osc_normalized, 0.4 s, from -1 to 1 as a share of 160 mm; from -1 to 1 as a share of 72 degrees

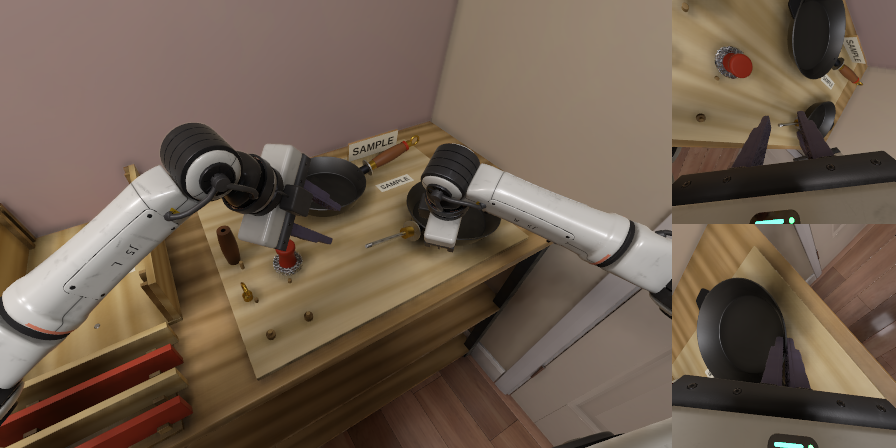R 507 -359 40, 24 -36 -90, -73 55 -41, 5. L 515 -111 150, 29 -56 -78, 68 -45 58, 46. Head -16 46. Camera 147 -22 540, 67 -19 -72, -27 -96 0

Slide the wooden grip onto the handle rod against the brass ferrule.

[0.000, 0.000, 0.000, 0.000, 0.000, 0.000, 1.00, 0.098, 0.241, -0.007, 0.146, -0.069, -0.149, 0.28, 0.000, 0.000]
